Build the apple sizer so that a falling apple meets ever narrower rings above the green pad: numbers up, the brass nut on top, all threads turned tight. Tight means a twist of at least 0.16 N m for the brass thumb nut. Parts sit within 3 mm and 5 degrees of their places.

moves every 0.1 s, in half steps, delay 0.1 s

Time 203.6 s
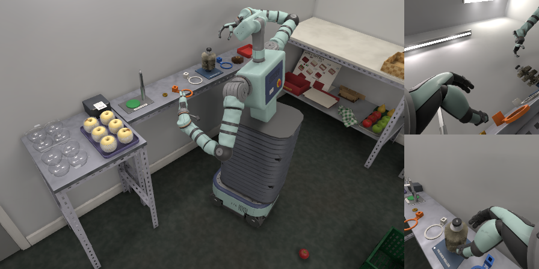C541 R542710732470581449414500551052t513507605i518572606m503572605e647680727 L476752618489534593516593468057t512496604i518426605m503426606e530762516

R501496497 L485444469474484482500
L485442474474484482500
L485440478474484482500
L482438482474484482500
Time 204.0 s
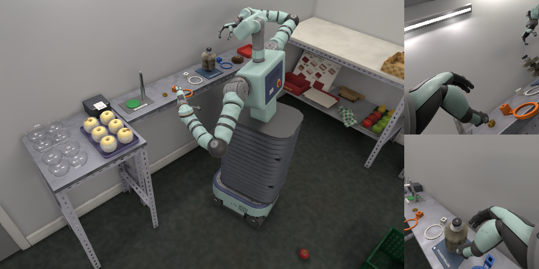C541 R541710732470581449414500551052t513507605i518572606m503572605e647680727 L472741611486555583534581452058t512496604i518425605m503425606e521736500

L482440486474486483500
L486450493478488486500
L487456495481488489500
L488458494484490490500e499414516
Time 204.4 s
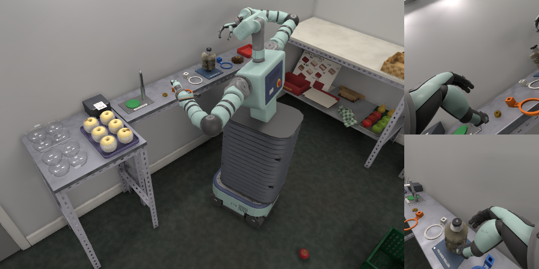C541 R541710732470581449414500551052t513507605i518572606m503572605e647680727 L469729608487572569550565442058t512496604i518425605m503425606e513700498

L488462497488490493500e498460510
L490468498489492492500e495494504
L494472496489494492500e497496504
L496474495489494492500e496488506
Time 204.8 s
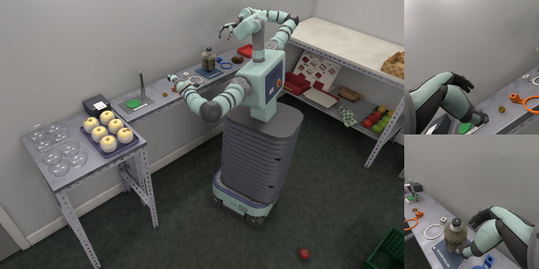C541 R542710732470581449414500551052t513507605i518572606m503572605e647680727 L466722608488580559558554439058t512496604i518425605m503425606e512688500

L495472498489494492500e493488508
L488460499485492487500e483490515
L483448501477488484500e468492522
L480440505474486482500e456490532
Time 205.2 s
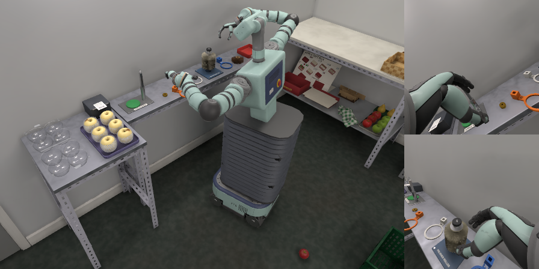C541 R542710732470581449414500551052t513507605i518572606m503572605e647680727 L464716607491586550565543437058t512496604i518425605m503425606e511686502

L480438505473484480500e451482541
L480438505473484480500e449474551
L478434506472484482500e452464558
L475428508474486483500
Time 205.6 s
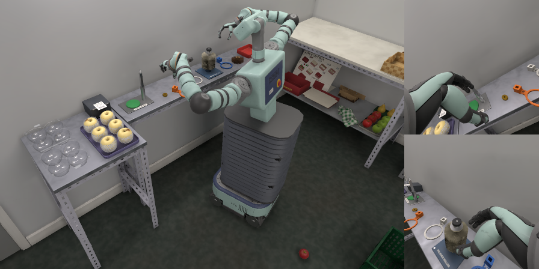C541 R541710732470581449414500551052t513507605i518572606m503572605e647680727 L459703608501595531577519439058t512496604i518425605m503425606e500682511

L472420511478488486500
L477428511485492492500
L482446509492496497500
L490468502
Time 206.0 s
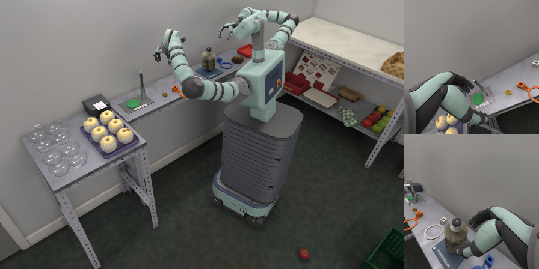C541 R541710733470581449414500551052t513507605i518572606m503572605e647680727 L454688610509598515583501444058t512496604i518425605m503425606e493673525

hold
hold
hold
hold
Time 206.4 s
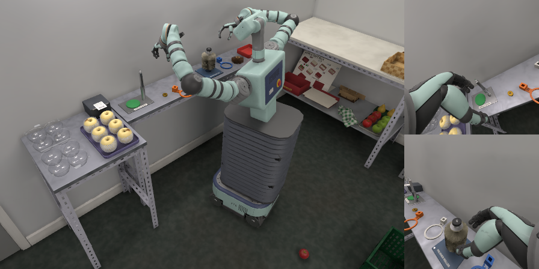C541 R542710732470581449414500551052t513507605i518572606m503572605e647680727 L452684610509599514583500444058t512496604i518425605m503425606e492671527

hold
hold
R503494496
hold
hold
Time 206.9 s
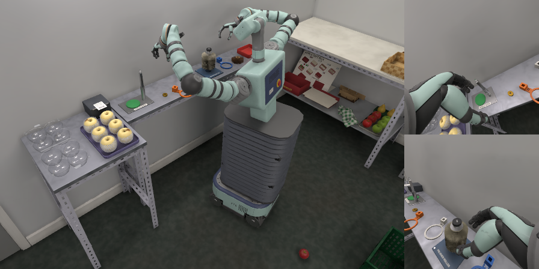C541 R542710732470581449414500551052t513507605i518572606m503572605e647680727 L452684610509599514583500444058t512496604i518425605m503425606e492671527

hold
B501502501
B504509506
L498498496 B509520513
R492496493 B513531520
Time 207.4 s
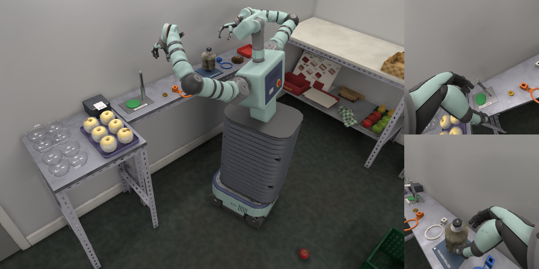C541 R540710732470581449413500550052t513507605i518572606m503572605e645680726 L452683609509599514583500445058t512496604i518425605m503425606e491671525

B517541526
B521549531
B523555534
B523557536
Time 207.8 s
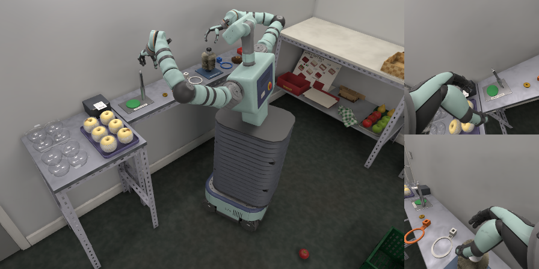C541 R514710716475581447410500543052t513507605i518572606m503572605e619680720 L435684587508599515588500452058t512496604i518425605m503425606e482671507

B523556536
B522553534
B520548531
B517540526
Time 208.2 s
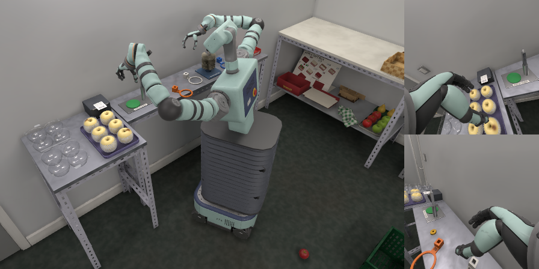C541 R480710692481581445406500533052t513507605i518572606m503572605e585680707 L416684555506599516592500461058t512496604i518425605m503425606e472671481

B513531519
B508520512
hold
hold
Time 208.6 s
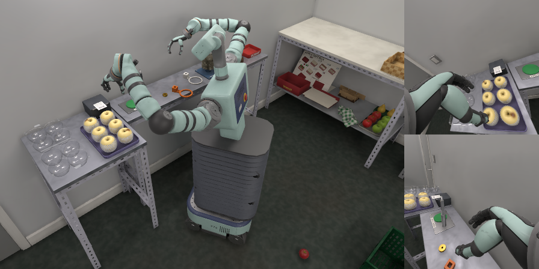C541 R462709675484581444404500527052t513507605i518572606m503572605e567680698 L407684534506598517594500467058t512496604i518425605m503425606e467671465

hold
hold
hold
hold
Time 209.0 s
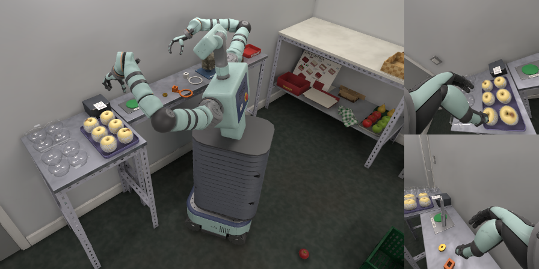C541 R464710677484581443404500527052t513507605i518572606m503572605e566680698 L408683536505599516594501467058t512496604i518425605m503425606e467671465

hold
hold
hold
hold
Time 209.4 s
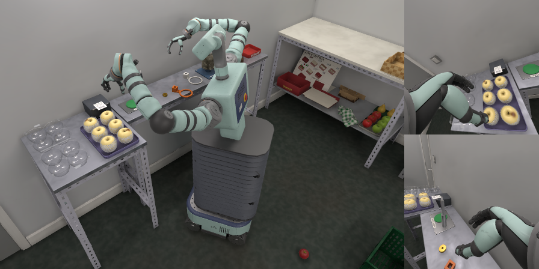C541 R463710676484581444404500527052t513507605i518572606m503572605e566680698 L407684535505599516594500467058t512496604i518425605m503425606e467671465

R502524504
R502554508
R503576505
R503590501
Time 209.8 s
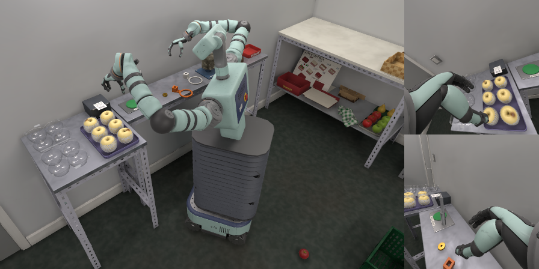C541 R463716677484581443404500527052t513507605i518572606m503572605e566680698 L408684535505599516594500467058t512496604i518425605m503425606e467671465

R502598499
R500600496
R500596491
R499588489
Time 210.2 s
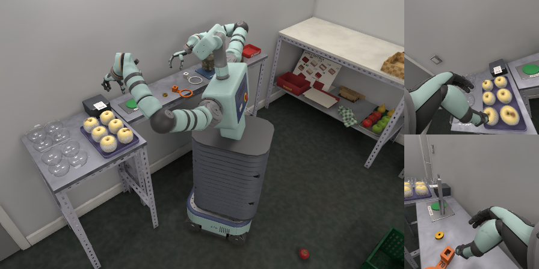C541 R463738677484581443404500527052t513507605i518572606m503572605e563682700 L408684536505599516594500467058t512496604i518425605m503425606e467671465

R499570489
R498548492
R500524496
hold
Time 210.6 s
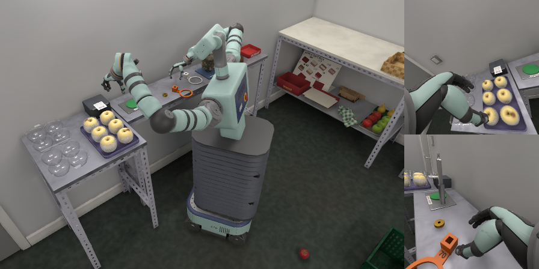C541 R462754675484581443404500527052t513507605i518572606m503572605e557686702 L407684536505599516594500467058t512496604i518425605m503425606e467671465

hold
hold
hold
R507498497500506500500
R511498490500512500500
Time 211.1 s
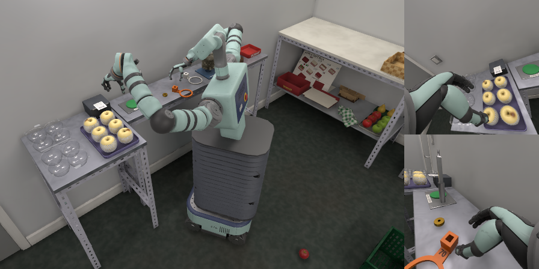C541 R462755675484581444404500527052t513507605i518572606m503572605e556686703 L408684535505599516594500467058t512496604i518425605m503425606e467671465

R512496488500514500500
R510494489500512500500
hold
hold
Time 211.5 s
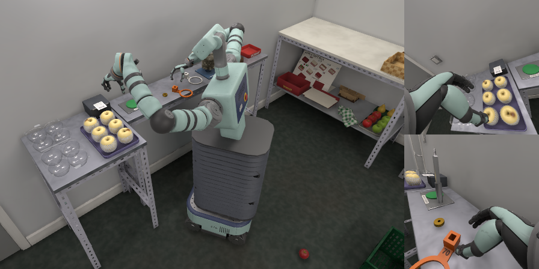C541 R464755673479581445407500536052t513507605i518572606m503572605e559685702 L408684535505599516594500467058t512496604i518425605m503425606e467671465

hold
R497512488500502500500t500503500i500499500m500497500
R493528477t500505500i500497500m500495500
R491536471m500495500
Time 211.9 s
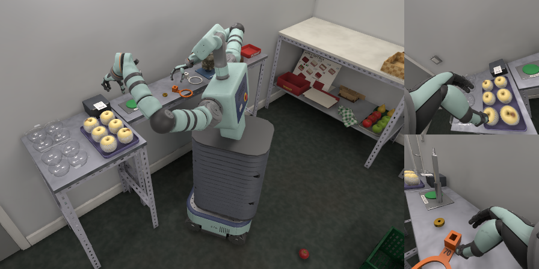C541 R464756672479581445407500537051t513508605i518571606m503571605e558686702 L408684535505599516594500467058t512496604i518425605m503425606e467671465

R491538471499500503500t500504500i500497500m500495500
R492532475t500504500i500496500m500495500
R494522483t500504500i500495500m500495500
R498508492t500504500i500495500m500495500
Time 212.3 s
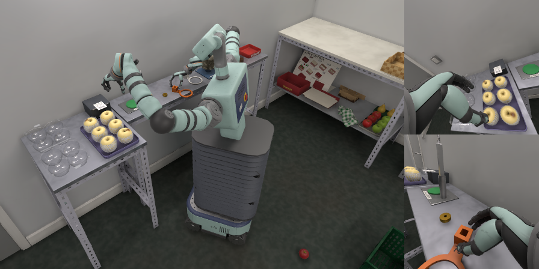C541 R461765666478580445407500537041t513513605i518568606m504565605e552692705 L407684535505599516594500467058t512496604i518425605m503425606e467671465

R501500497t500504500i500494500m500495500
Rt500504500i500493500m500495500
Rt500504500i500493500m500495500
Rt500502500i500493500m500495500
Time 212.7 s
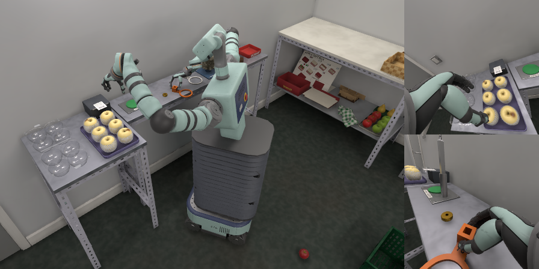C541 R461766665478581445407500537030t513517605i518561606m504559605e551693705 L408684535505599516594500467058t512496604i518425605m503425606e467671465

Rt500499500i500493500m500500499
Rt501517496i500489497m500495498
Rt503534487i499480492m500490496
Rt505545477i499473486m500485494
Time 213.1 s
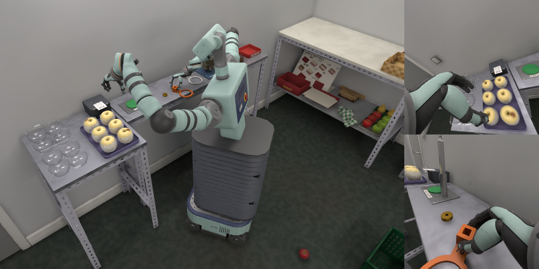C541 R461766665478581445407500537027t513517605i518555606m504556605e551693705 L408684535505599516594500467058t512496604i518425605m503425606e467671465

Rt505543478
Rt506543478i499471486m501484494
hold
Ri500471485m501484493
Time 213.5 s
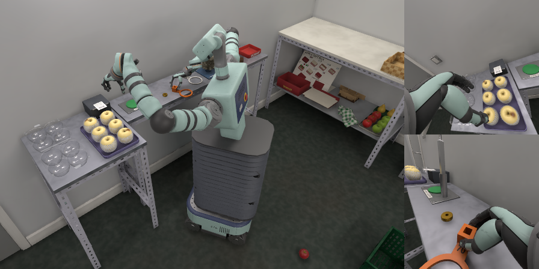C541 R461766665477581445407500537024t513520604i517556606m503556605e551693705 L408684535505599516594500467058t512496604i518425605m503425606e467671465

Re491492500
hold
R504492500
R512470503
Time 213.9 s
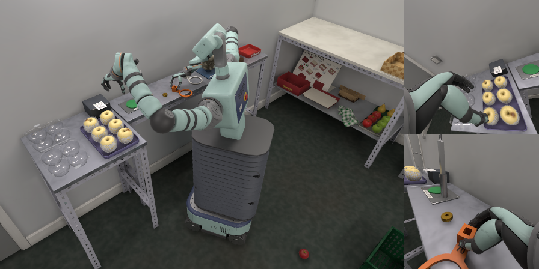C541 R461766665477580445407499537023t513519605i517555605m502555605e550692705 L408684536505599516594500467058t512496604i518425605m503425606e467670465

R520444508
R527426516502502499500
R535414519
R540406519e582482468
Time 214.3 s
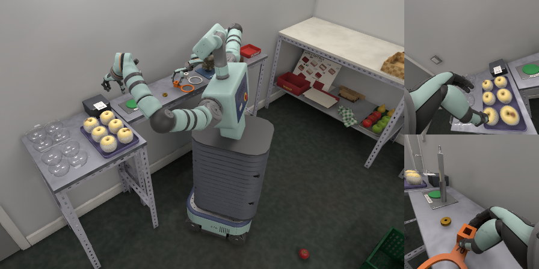C541 R464756668477581446408499538023t513519605i517555605m502555605e558685702 L407684536505599516594500467058t512496604i518425605m503425606e467670465

R540400519498500501500e583494465
R542398518498508501500t504543477i500472486e579500460
R542396518500518500500e573500459
R538404515499526498500e562502462
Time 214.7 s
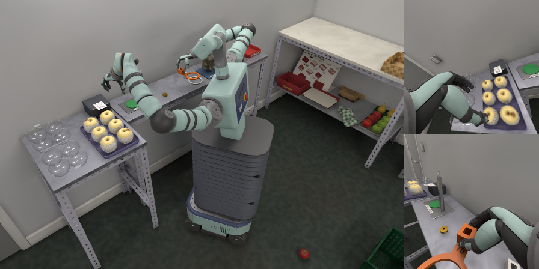C541 R473734672475581447409499541023t513519605i517555605m502555605e577682694 L408684536505599516594500467058t512496604i518425605m503425606e467671465

R533410513499534498500e548500466
R525418510500538500500
R520426508501538502500
R516428506500538500500
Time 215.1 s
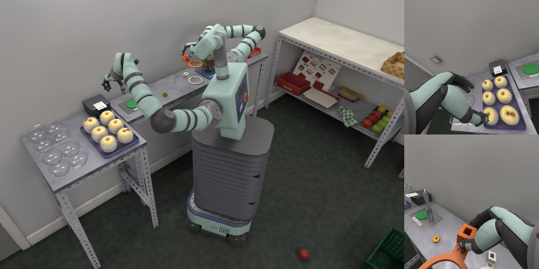C541 R480715675463581454421500562023t513519605i517555605m502555605e588682686 L408684535505599516594500467058t512496604i518425605m503425606e467671465

R512428503500538500500
R508430498501536502500
R503430496501536502500e471486518
R497428493500538500500
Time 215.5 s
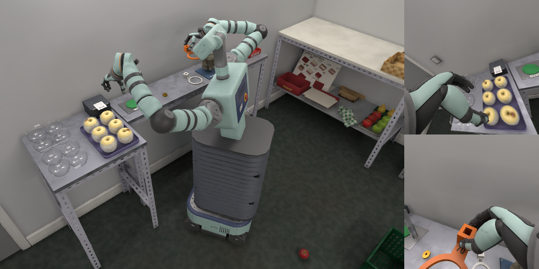C541 R482700677451581467443499582023t513519605i517555605m502555605e589679684 L408684535505599516594500467058t512496604i518425605m503425606e467671465

R491430491500538500500
R482434486502538499500
R477434484502536499500
R472442482500536500500e320512563
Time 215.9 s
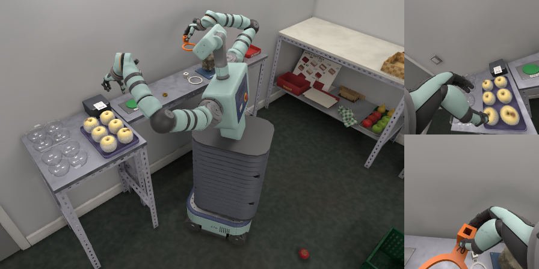C541 R479684675444581483469498595023t513519605i517555605m502555605e574675693 L408684535505599516594500467058t512496604i518425605m503425606e467671465

R466452476498536501500e335490530
R460454466498534501500e379446489
R455454462500534500500e425414463
R455458462503536501500t503543477e447400443
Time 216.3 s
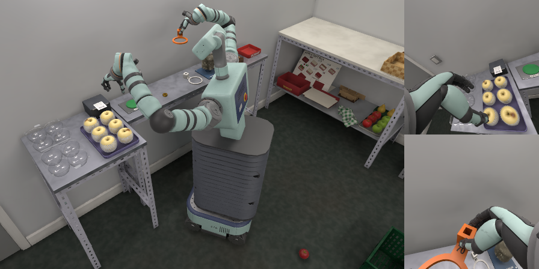C541 R471673672441581497495500600023t513519605i517555605m502555605e541671699 L407684536505599516594500467058t512496604i518425605m503425606e467671465

R454464464504538500500e449406434
R449472467503538501500e443418427
R442482466501538502500e438430421
R441492464500538500500e435444418
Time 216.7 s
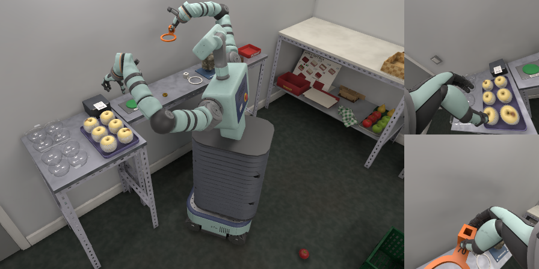C541 R460666664443581516524498597023t510520604i517555605m502556605e529650684 L408684535505599516594500467058t512496604i518425605m503425606e467671465

R441498464500536500500e433456415
R443506463501536502500e430470414
R445516464501536502500e428482414
R441530464501536502500t508543478m502483493e423498413
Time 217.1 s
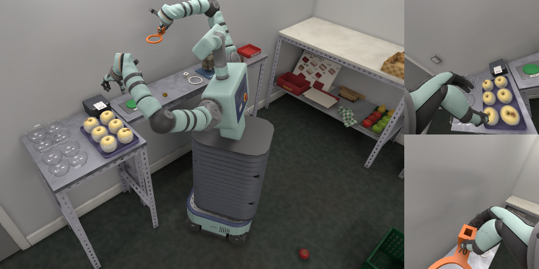C541 R446666656451581532551498586024t509520604i517555605m502556605e515639665 L407684535505599516594500467058t512496604i518425605m503425606e467671465

R435544462501534502500e416514411
R434562463500528500500e417532422
R437574466500520500500e421544436
R445584468498510501500t509543477e431550453
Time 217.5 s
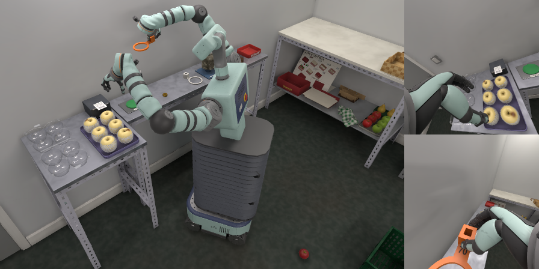C541 R432676648461580545572497569024t509520604i517555605m503556605e498641645 L407684535505599516594500467058t512496604i518425605m503425606e467671465

R453590471498502501500e442552466
R460592477e445556477
R464590480
R470578483
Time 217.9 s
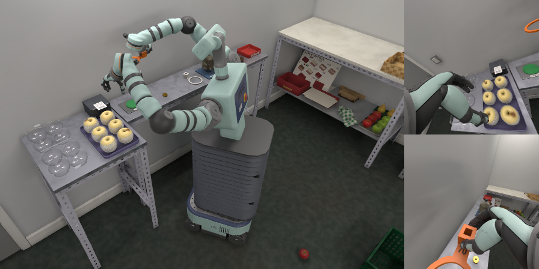C541 R420695641463580547576497565024t510520604i517555605m503556605e484652636 L407684535505599516594500467058t512496604i518425605m503425606e467671465

R479562488
R490536494
Rt509543477m501483492
R505498502
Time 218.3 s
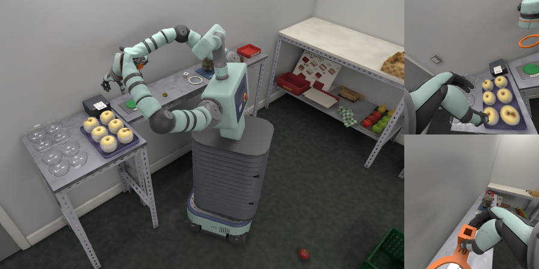C541 R415710638463580546576497565024t510520604i517555605m503556605e477662634 L407684535505599516594500467058t512496604i518425605m503425606e467671465

hold
hold
hold
hold
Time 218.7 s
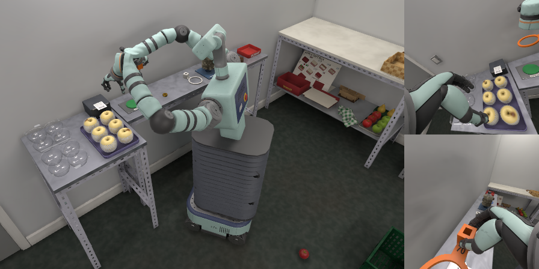C541 R415710638463580546575497566023t513519605i517555605m502555604e477662635 L408684535505599516594500467058t512496604i518425605m503425606e467671465

R504496503
hold
hold
hold
R503500501
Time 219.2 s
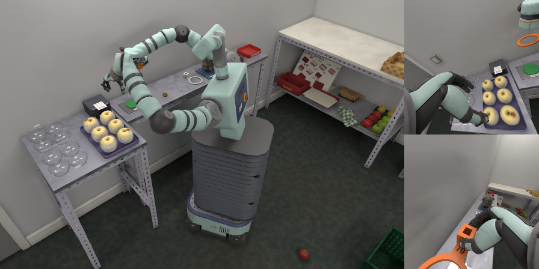C541 R415710638463581546575497566023t513519605i517555605m502555604e477662635 L407684535505599516594500467058t512496604i518425605m503425606e467671465

R505508502499496503500
R507514501497494504500
R507520501497496504500
R504522500
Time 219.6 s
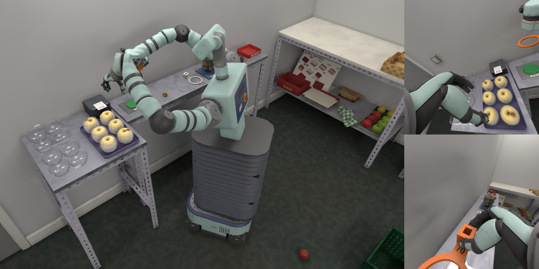C541 R415712638460580545574499568023t513519605i517555605m502555604e477662637 L407684535505599516594500467058t512496604i518425605m503425606e467671465

R503522501
R503522501
R503524501
R503526501
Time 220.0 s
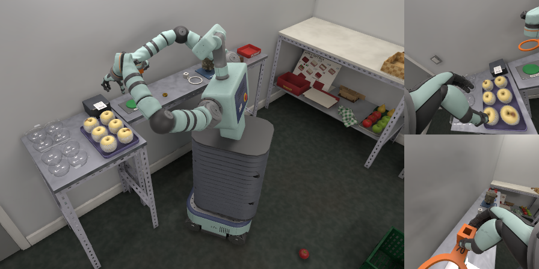C541 R415717638460580544573500568023t513519605i517555605m502555604e476665639 L407684535505599516594500467058t512496604i518425605m503425606e467671465

R504538503
R504550503t504543477i500472487m502485494
R503562501
R503568501e481552507
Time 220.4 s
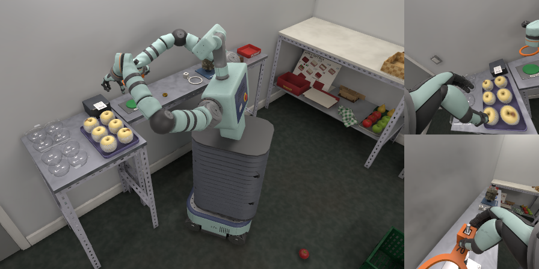C541 R415726638460580544573500568023t513519605i517555605m502555604e474670640 L407684535505599516594500467058t512496604i518425605m503425606e467671465

R504558503500500500500e484548508
R504542503
R504524503
R504512503
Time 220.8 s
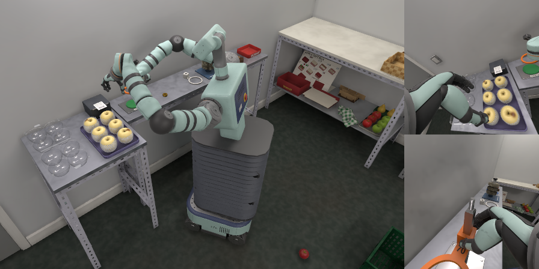C541 R415739638460580544573499568024t513519604i517555605m504556605e471679642 L407684535505599516594500467058t512496604i518425605m503425606e467671465

hold
hold
R502500504t503534486i499478491m500488495
Rt501513497i500492498m500496499
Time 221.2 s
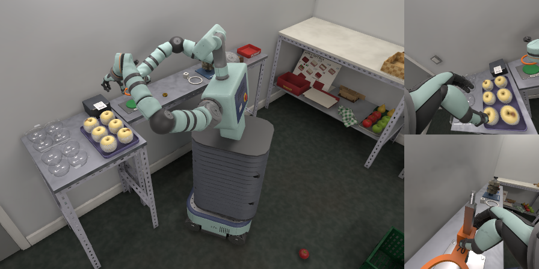C541 R415741638460580544573500568024t513519604i517555605m504556605e470680642 L407684535505599516594500467058t512496604i518425605m503425606e467671465

Rt500499500i501500500m500501500
R503500501t500499500i503501500
Rt500499500i501502500m500502500
Rt500499500i500502500m500503500
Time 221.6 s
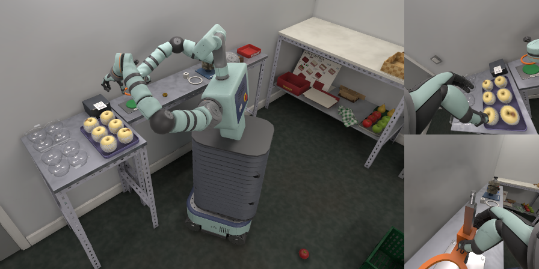C541 R415741638460580544573499568028t513516605i517557606m503557605e470680642 L407684535505599516594500467058t512496604i518425605m503425606e467671465

Rt500496499i500505500m500506500
Rt500491499i500510499m500511500
Rt500490499i501513499m500513500
Rt500493500i501510500m500509500
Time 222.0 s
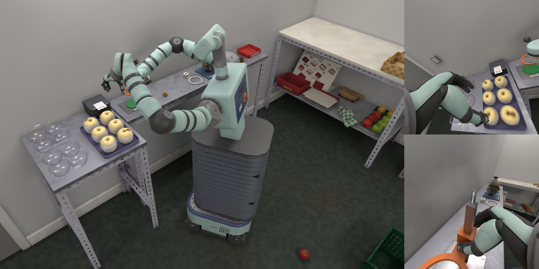C541 R415741638460580544573499568042t513511604i517564605m503565605e470681642 L407684535505599516594500467058t512496604i518425605m503425606e467671465

Rt500497500
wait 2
Rt500501500
R504494500
R513480494
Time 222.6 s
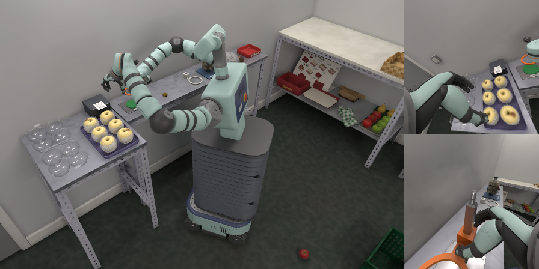C541 R415741638460580544573499568053t513507604i518572605m503572605e470680642 L407684535505599516594500467058t512496604i518425605m503425606e467671465

R524460484
R537442480e519448493
R550430485499496498500e527434501
R563424497500488496500
